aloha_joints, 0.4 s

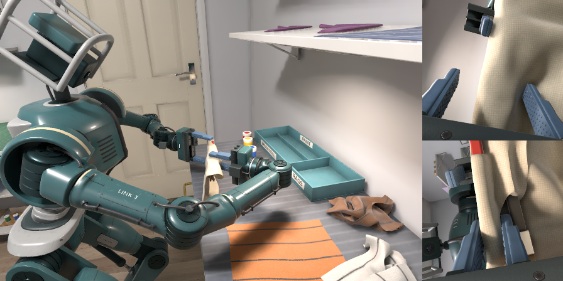R joints 67 21 -68 59 155 -106 0, 425 -35 124, -77 64 1, 0 1 -100, 21. L joints 41 53 -68 140 -19 -41 -14, 420 42 120, 77 -64 -4, -5 0 -100, 77. Torso joints 268. Base. Camera 345 -774 498, 9 92 -39, 99 -13 -7
[0.717, 0.922, -1.192, 2.448, -0.324, -0.712, -0.252, 0.70, 1.161, 0.362, -1.179, 1.029, 2.701, -1.852, -0.008, 0.20, 0.268, 0.000, 0.000, 0.000]

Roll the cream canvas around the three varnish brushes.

[0.696, 0.882, -1.182, 2.398, -0.405, -0.677, -0.251, 0.66, 1.161, 0.362, -1.179, 1.029, 2.702, -1.852, -0.008, 0.18, 0.268, 0.000, 0.000, 0.000]
